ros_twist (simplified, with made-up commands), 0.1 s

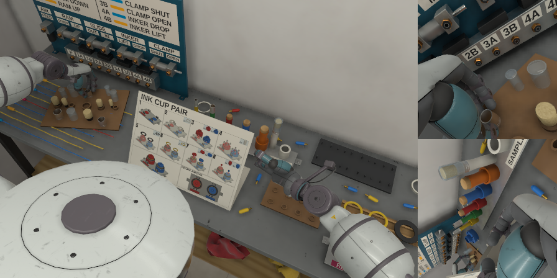R 631 4 190, -2 97 26, 45 24 -86, 11, tips 24 36 133, 26 80 136, 9 55 93. L 625 774 41, 0 0 -100, -98 -21 0, 22, tips 22 -36 153, 34 -79 155, 9 -78 155. Base. Camera 40 -209 1059, 51 33 -80, 55 -84 1

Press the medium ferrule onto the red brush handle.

right_twist: {linear: {x: 0.000, y: 0.000, z: 0.000}, angular: {x: 0.00, y: 0.00, z: 0.00}}
right_gripper: {position: 0.011}
right_thumb: {thumb_x: 0.000, thumb_y: 0.000, thumb_z: 0.000}
right_index: {index_x: 0.000, index_y: 0.000, index_z: 0.000}
right_middle: {middle_x: 0.000, middle_y: 0.000, middle_z: 0.000}
left_twist: {linear: {x: 0.000, y: 0.000, z: 0.000}, angular: {x: 0.00, y: 0.00, z: 0.00}}
left_gripper: {position: 0.015}
left_thumb: {thumb_x: 0.000, thumb_y: 0.000, thumb_z: 0.000}
left_index: {index_x: 0.000, index_y: 0.017, index_z: 0.000}
left_middle: {middle_x: 0.000, middle_y: 0.016, middle_z: 0.000}
cmd_vel: {linear: {x: 0.000, y: 0.000}, angular: {z: 0.00}}
